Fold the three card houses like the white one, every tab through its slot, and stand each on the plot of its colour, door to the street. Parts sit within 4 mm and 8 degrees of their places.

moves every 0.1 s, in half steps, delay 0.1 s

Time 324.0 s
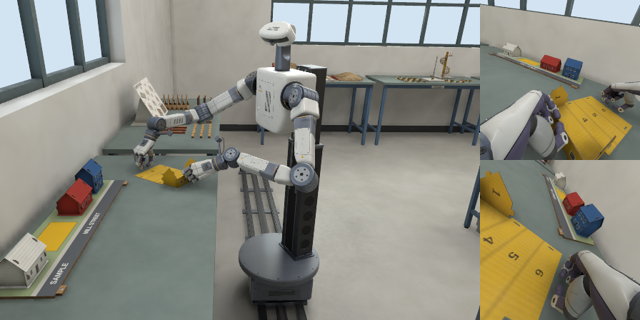C521 R385666657499600496447496415004t517533606i518561608m506543574r490540566l478539560e446620745 L440657623438561549569514571000t518463603i519441605m507456569r490459561l479460555e558639575

R497504499
hold
hold
R501508496
R504514492
R507514491502498499500
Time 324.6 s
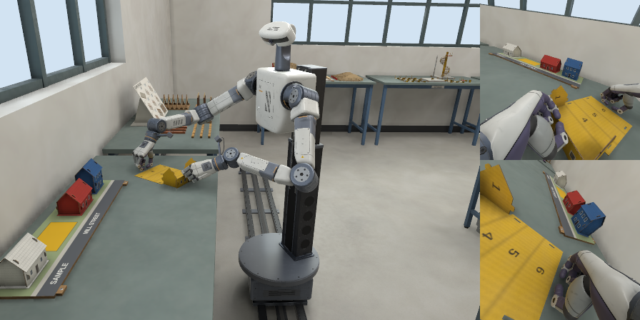C521 R385667656498600496447496415004t517533606i518561608m506543574r490540566l478539560e446620745 L440657623438561549569514571000t518463603i519441605m507456569r490459561l479460555e558639575

R506506494
R506506494
R504506494
R502500495t501500501
R502494495
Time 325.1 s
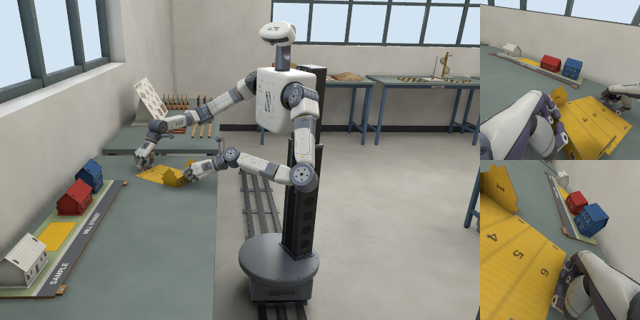C521 R386668655498600497448496415004t517533606i518561607m506543574r490540566l478539560e446621744 L440657623438561549569514571000t518463603i519441605m507456569r490459561l479460555e558639575

R504484494i499501501
R506476494
R511468490t502499501 Lt500502503r500500501l500500501
R518466485
R526462478t503499501
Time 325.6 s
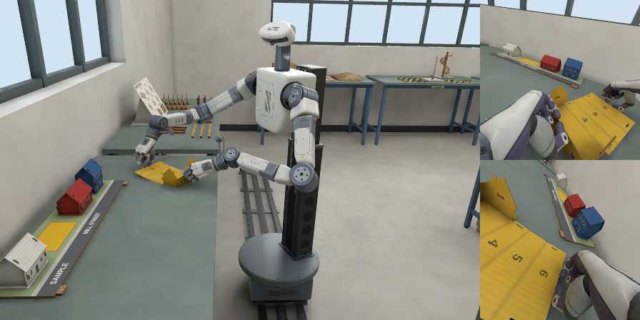C521 R387662655498600497448497415004t516534606i518562608m506543574r490540566l478539560e446619745 L440657623438561549569514571000t518463603i519441605m507456569r490459561l479460556e559639575

R535466473e494490500
R544470467i500499500
R539480471499500496500t504498501 Lt500503503i499499503m500500501
R511494490493500486500 Lr500500501
R474506511486500473500 Lm500500502l500500501
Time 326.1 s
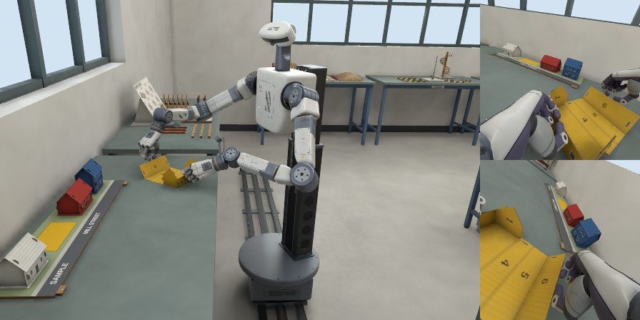C521 R395653650499600496447496415004t517533606i518561608m506543574r490540566l478539560e444617746 L440657623437561549569514571000t518463603i519441605m507456570r490459562l479460556e559639575

R452524526480500467500 Li499498502
R448538527477500466500t499501500 Lr500501501
R466558518479500465500t498501499 Lt500503503l501500501
R486564507480500467500t498499499i500502499 Lm499500501r500500501
R504550494480500467500 Li500499502
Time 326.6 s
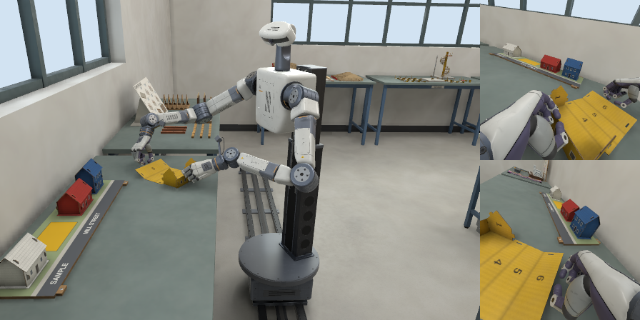C521 R387661655528594479447497415005t519532607i518561608m506543574r490540566l478539560e445618742 L440657623438561549569514571000t518463603i519441605m507456571r490460564l479460557e559639575

R515526488480500467500t499497500i500504500 Lt500502502m500500499r500500499l500500499
R522502484480500467500
R526490482480500469500t499496500i499504500 Lm500500498r500500498
R531484479480500467500 Ll500500499
R537484474482500468500t500496500i499504500
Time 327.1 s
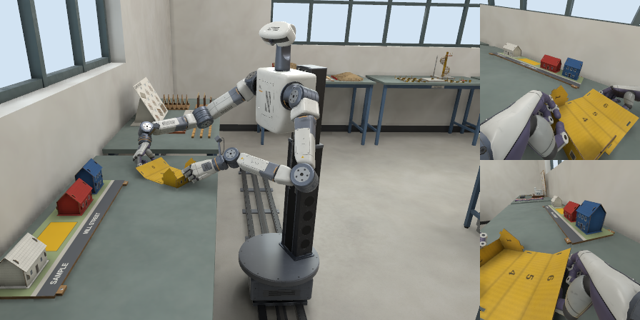C521 R394663651553577463446497416011t517528606i517566608m506543574r490540566l478539560e447622735 L440657623438561549569514571000t518463603i520441605m506456570r490460562l479460557e559639575

R541488471489500476500 Li499500502m500500499
R544494469495498487500t500496500i500504500
R546500469
R546502469i500501500
R546504469505500509500e511512519
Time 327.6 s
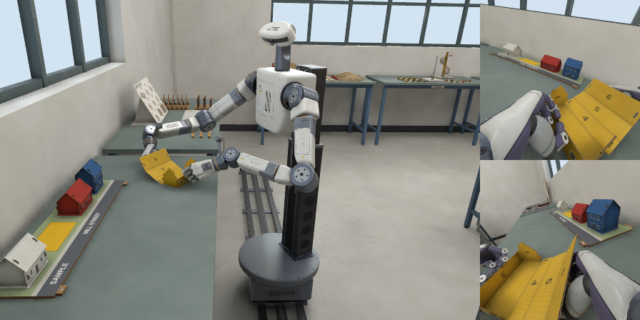C521 R406660644563565459446499416019t516523606i517571608m506543574r490540566l478539560e450627735 L440657623438561549569514571000t518464603i519441605m506456569r490459562l479460556e559639575

R544504469510500518500
R546504469514500522500i500499500 Li499499503
R546502469518500526500 Lm500500501
R539500473516498526500 Lt500503503
R529498479512500521500 Lr500500501l500500501
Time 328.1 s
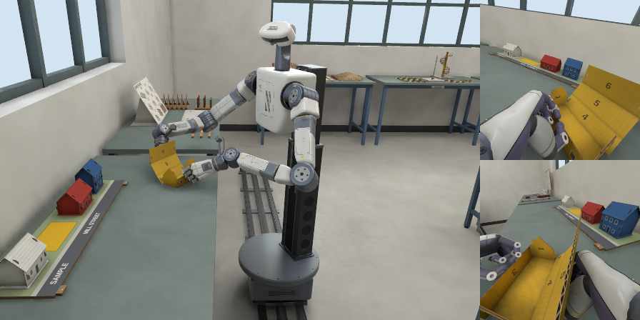C521 R418661636551580467446499416019t517523606i517570608m506543574r490540566l478539560e452629740 L440657623438561549569514571000t518464603i519442605m506457570r490459562l479460556e559638575

R520500484507500513500 Li499498503m500500501
R516500486504500505500 Lt499503503
R511504490 Lm500500502r500500501
R509504490t501500501 Ll501500501
R508504493
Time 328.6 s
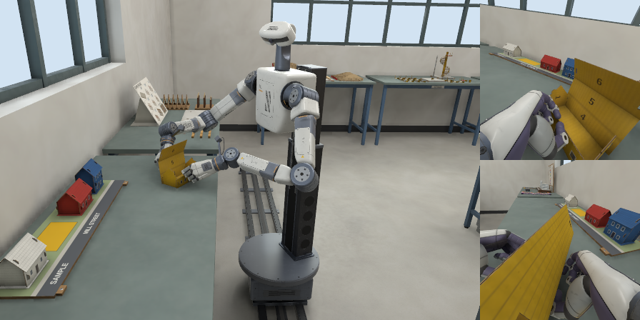C521 R422661634544585471447498415018t516523606i517570608m506543574r490540566l478539560e452629740 L440657623438561549569514571000t518464603i519442605m506457571r490460563l478460557e559638575

R508504493
R506504494t502500501
R509504490
Rt503500501
hold
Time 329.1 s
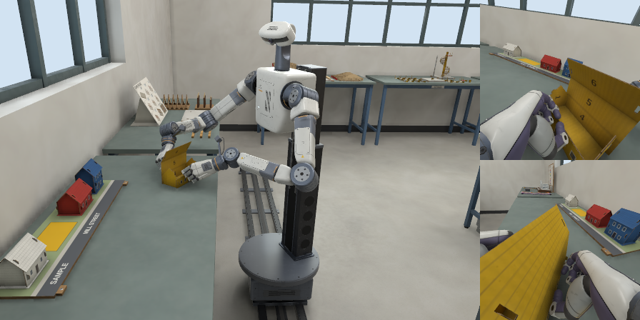C521 R423661633544585470446498416018t515524606i517570608m506543574r490540566l478539560e452629740 L440657623438561549569514571000t518464603i519442605m506457572r490460564l479460558e559638575

Rt504500501
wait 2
R498500505494488506500t505499502
R492490518488476515500
R492460526488470519500
R498426524488470519500t499500500
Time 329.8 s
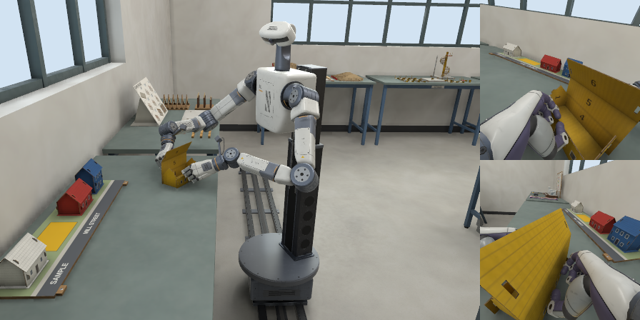C521 R423659635541586471456490411019t520523608i517570608m506543574r490540566l478539560e452629742 L440657623437560549569514571000t518464604i519442605m506457572r490460564l479460558e559638575

R507412513486470520500t498500499
R513420500485470518500t497500499
R516440492485470518500t498500499
R517462488487470517500
R519488483488470519500
